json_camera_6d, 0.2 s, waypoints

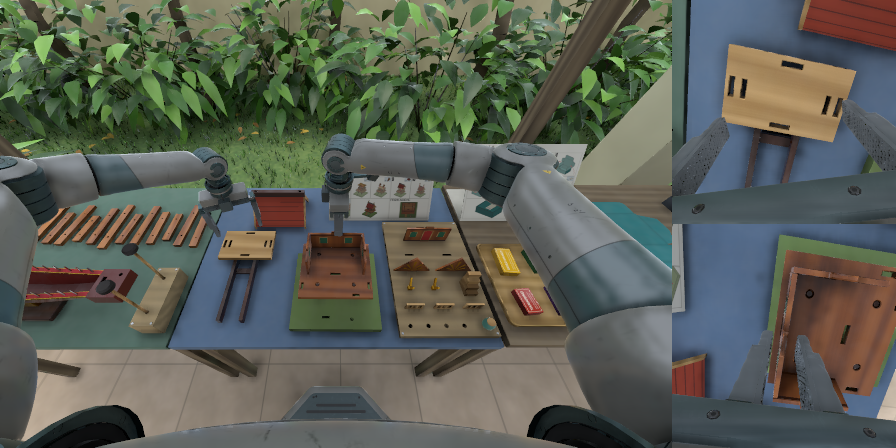R 7 11 742, 0 64 77, 0 77 -64, 26. L -331 10 834, 0 64 77, 94 -26 22, 128. Base. Head 0 50. Camera 1549, 0 -64 -77
{"right": {"position": [0.007, 0.011, 0.742], "rotation": [1.000, 0.005, 0.002, -0.003, 0.771, -0.637], "gripper": 0.026}, "left": {"position": [-0.331, 0.010, 0.834], "rotation": [-0.345, -0.721, 0.602, 0.939, -0.262, 0.224], "gripper": 0.128}, "base": [0.000, 0.000, 0.000], "head": [0.000, 0.872]}

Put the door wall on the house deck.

{"right": {"position": [0.051, -0.006, 0.741], "rotation": [1.000, 0.003, 0.001, -0.002, 0.769, -0.640], "gripper": 0.026}, "left": {"position": [-0.331, 0.010, 0.834], "rotation": [-0.345, -0.721, 0.601, 0.939, -0.261, 0.225], "gripper": 0.128}, "base": [0.000, 0.000, 0.000], "head": [0.000, 0.872]}
